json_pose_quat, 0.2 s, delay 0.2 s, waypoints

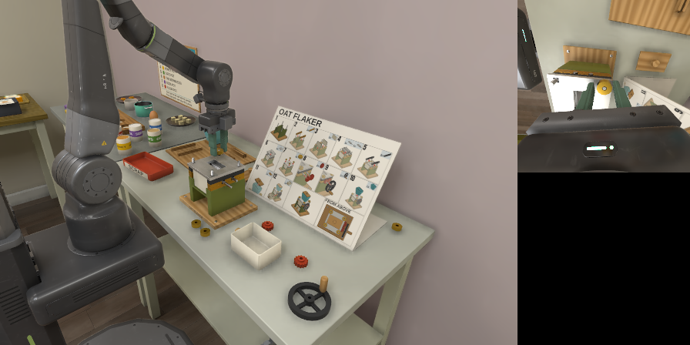R 433 -5 1021, 0 0 -100, 98 19 0, 34. Base. Camera -84 -776 1431, 59 66 -47, 76 -66 2
{"arm": {"position": [0.433, -0.005, 1.021], "rotation": [0.001, 0.637, 0.771, 0.001], "gripper": 0.034}, "base": [0.000, 0.000, 0.000]}

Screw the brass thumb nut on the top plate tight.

{"arm": {"position": [0.434, -0.006, 1.020], "rotation": [-0.001, 0.210, 0.978, 0.001]}}
